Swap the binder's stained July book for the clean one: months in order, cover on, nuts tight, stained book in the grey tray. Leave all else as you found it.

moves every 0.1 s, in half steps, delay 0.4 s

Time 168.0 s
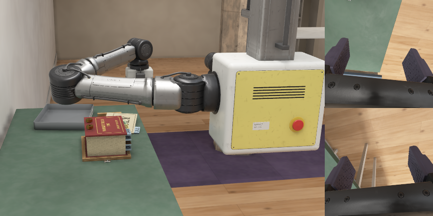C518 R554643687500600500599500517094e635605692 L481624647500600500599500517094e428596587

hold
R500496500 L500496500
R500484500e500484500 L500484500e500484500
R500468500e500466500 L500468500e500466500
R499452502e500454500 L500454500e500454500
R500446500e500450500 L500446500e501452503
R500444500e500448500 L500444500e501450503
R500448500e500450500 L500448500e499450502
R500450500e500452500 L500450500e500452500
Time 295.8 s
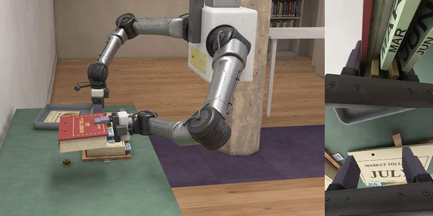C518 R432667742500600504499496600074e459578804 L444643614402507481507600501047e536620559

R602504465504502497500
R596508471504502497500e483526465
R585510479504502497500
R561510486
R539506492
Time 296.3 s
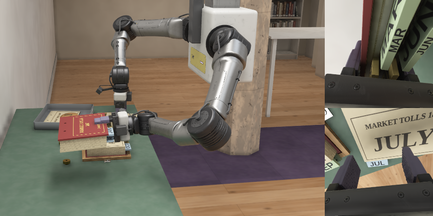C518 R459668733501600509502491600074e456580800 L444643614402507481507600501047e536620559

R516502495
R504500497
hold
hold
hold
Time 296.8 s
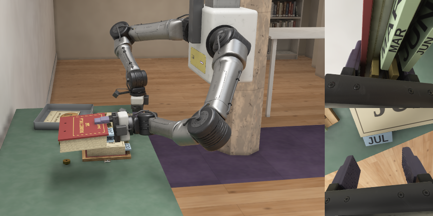C518 R476670729502599511503489599074e453587793 L445643614402507481507600501047e536620559

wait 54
R500508500
R501520503501500503500
R503538504500498504500e508534502
R504548505500498504500e516550509
R504548505498498503500
R503540504498500503500
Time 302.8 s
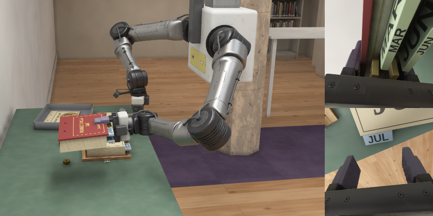C518 R476670729502599511503489599074e453587793 L444643614402507481507600501047e536620559

R501532503
R499524502
R497518501
R497514501
R498508499
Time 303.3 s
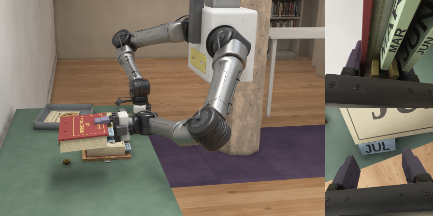C518 R478681730499599511502489599074e456597794 L445643614402507481507600501047e536620559

hold
hold
R498500499500500500460
R498500499500500500460
R498500499500500500460
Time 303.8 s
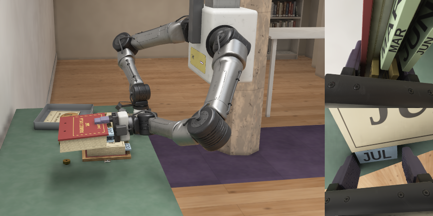C518 R478686730498599511502489599074e457600793 L444643614402507481507600501047e536620559

R498500499500500500460
R498500499500500500460
R498500499500500500490
R498500499500500500490
R498500499500500500490
hold
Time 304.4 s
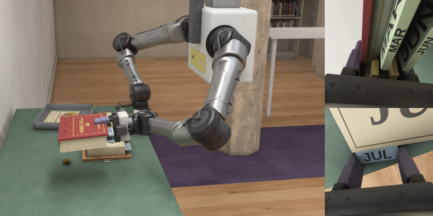C518 R478686730499599511502489599062e457600793 L444643614402507481507600501047e536620559

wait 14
R498488499
R498472499
R498454499
R495440497e493462508
R484428487499498502500e488452498
R469424474
R453424458499496502500
R443428446499496502500
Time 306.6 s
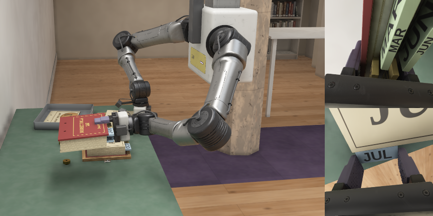C518 R478681730499599510502490599061e457597795 L445643614402507481507600501047e536620559

R441440428499494502500
R447454415498492503500e466468430
R459472401496490503500e466482410
R473486393495490504500e469494405
R497496391495490504500e474508399
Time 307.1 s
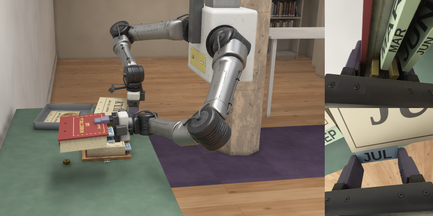C518 R469662723498600509500491600061e452585792 L445643614402507481507600501047e536620559

R519500392495490504500e482516394
R540502396495490502500e489522397
R547504403495490502500e495518399
R540510408495490502500
R524516415495490504500
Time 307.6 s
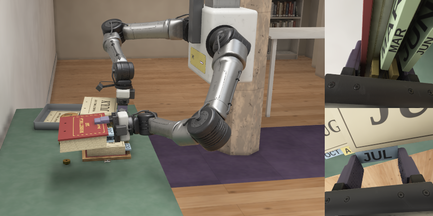C518 R461655698496600506492494599061e444581769 L444643614402507481507600501047e536620559

R510518437496494503500
R502514460497496501500
R498506483499498502500
hold
R497498501
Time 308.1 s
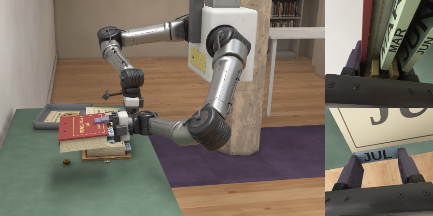C518 R471658673494600501483498599061e443587744 L445643614402507481507600501047e536620559

hold
hold
hold
hold
hold
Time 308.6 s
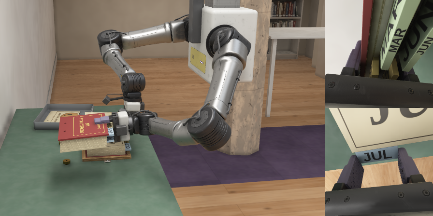C518 R471660668494600500481499598061e444589740 L445643614402507481507600501047e536620559

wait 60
R498504499
R499510497499500502500
R499512497
R498512499
R497512501501500503500
R497514501
R498516499
R498516499
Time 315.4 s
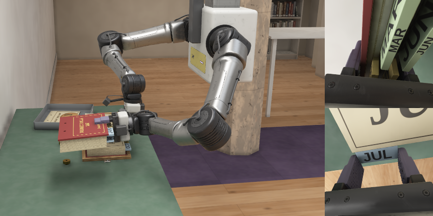C518 R471662667494600499481500598061e444590740 L445643614402507481507600501047e536620559

R498512499
R498508499
hold
hold
hold
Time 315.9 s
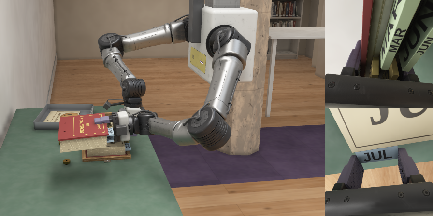C518 R471666668493600500481499598061e445593739 L445643614402507481507600501047e536620559

hold
hold
hold
hold
hold
hold
hold
R498500499
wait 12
R497506498501500498500
R497514498501502494500
R497526498502502492500e503512499
R498532499502500492500e504514497
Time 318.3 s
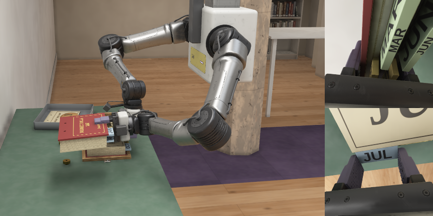C518 R472667668493600499481499598061e445594739 L445643614402507481507600501047e536620559

R498528499
R498518499
hold
R498502499500500500513
hold
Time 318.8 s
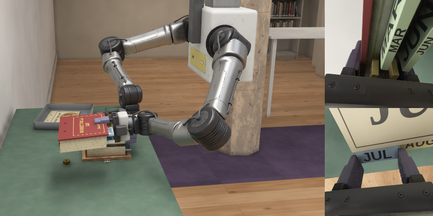C518 R471673668500600501482499598061e446597739 L444643614402507481507600501047e536620559

hold
hold
hold
hold
R498500499
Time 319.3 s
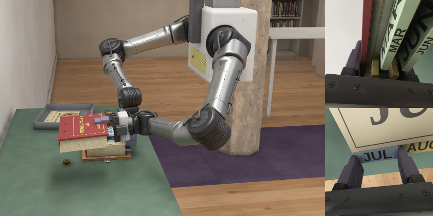C518 R471675668500600500482500598061e446598739 L444643614402507481507600501047e536620559

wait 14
R498488499
R498472499
R496452500500498500500
R490440501500494500500
R479446504499480502500
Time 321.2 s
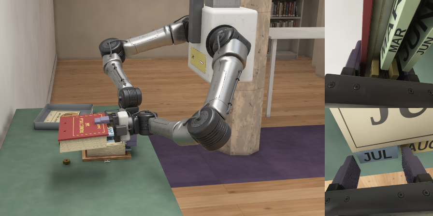C518 R471675668500600501482499598074e446598739 L444643614402507481507600501047e536620559

R466462508499468502500
R459472512499462502500e492462518
R457474511499462502500
R459474512499462502500
R459474512499462502500
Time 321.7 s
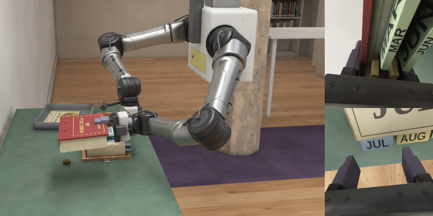C518 R469663668499600500476500597074e444591741 L444643614402507481507600501047e536620559

R459474512499462502500
R460474510499460502500
R458476509499460502500
R457476511499462502500
R459478512499462502500
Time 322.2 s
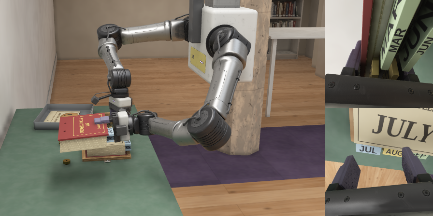C518 R459656671498600499444500583074e443583747 L445643614402507481507600501047e536620559

R459478512497462501500e499476522
R460482510497460501500
R459482512497460501500
R460482510498462499500
R460484510498462499500
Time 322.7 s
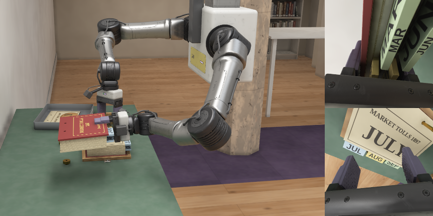C518 R449650674498600497419500559074e442577753 L445643614402507481507600501047e536620559

R460484510497462501500
R459484512497460501500
R459484512498460499500
R459482512498462499500e501490510 L499494502
R460482510497462501500e500490509 L500494512
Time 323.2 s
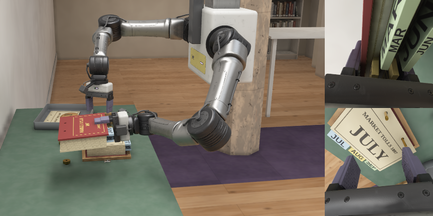C518 R439646677500600494404501527074e442574757 L444643614402507481507600501047e536621559

R460484510497460501500e500494509 L502496526
R461486513498460499500e500500509 L507498552
R461484513498462499500e499498506 L512494578498500503500
R461482513497462501500 L514494597499500502500
R461482513497462501500 L514496606
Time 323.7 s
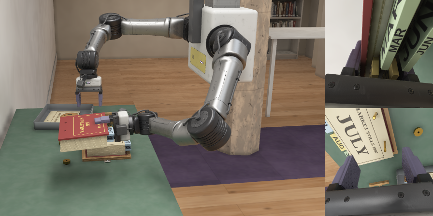C518 R429641680502600492400502492074e442572761 L445643615402507481507600501047e536621559

R461484513497460501500 L516498607499502502500e458556571
R459484512498460499500 L517496608499502502500e457552577
R459484512498462499500 L516494607e460550583
R460482510497462501500 L515496609501502503500e464546590
R461484513497460501500 L516496607e467542592
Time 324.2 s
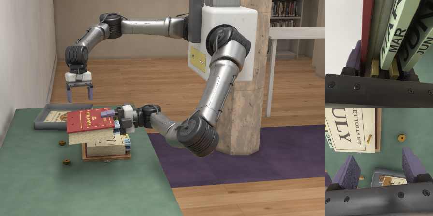C518 R419637684506599492409502458074e443572762 L448643635402508479508600501047e528632571

R462484511497462501500 L517496606499502502500e470538595
R464484512497464501500 L512496598e473530593
R467486509497468501500 L504498587499500502500e479520582
R476490507500476500500 L497498563e485512560
R485494503500486500500 L495498541e488506537
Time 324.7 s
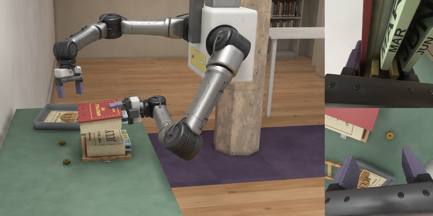C518 R409633687509599492429501429074e442572761 L453643663403510480510600502047e518645594

R493498501500494500500 L496498516
hold
hold
L498494499
hold
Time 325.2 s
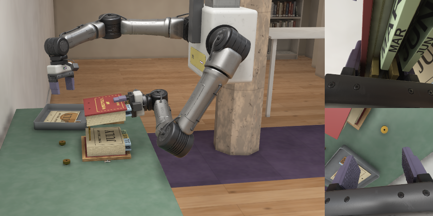C518 R402630689511599493449500414074e442572759 L454644683403511480511599502047e514650613

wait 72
L498498499
L497500501
L497504501
L497504501500502504500
L497506501
R498498499 L498506499498500503500
